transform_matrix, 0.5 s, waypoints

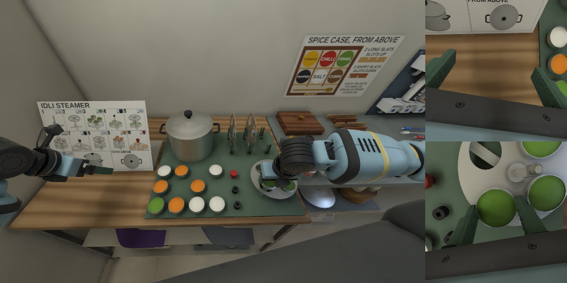R 405 -280 83, 24 -5 -97, -20 -98 0, 54. L 530 304 163, 46 -22 -86, -43 -90 0, 110. Base. Head -12 45. Camera 165 -17 572, 69 -15 -71, -21 -98 0
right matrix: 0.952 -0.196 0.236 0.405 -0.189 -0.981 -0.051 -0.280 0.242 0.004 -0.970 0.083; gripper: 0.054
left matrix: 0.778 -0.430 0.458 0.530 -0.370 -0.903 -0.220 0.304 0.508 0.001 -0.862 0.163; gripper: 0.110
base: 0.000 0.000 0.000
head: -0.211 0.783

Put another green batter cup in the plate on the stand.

right matrix: 0.952 -0.195 0.236 0.407 -0.188 -0.981 -0.052 -0.279 0.242 0.005 -0.970 0.071; gripper: 0.044
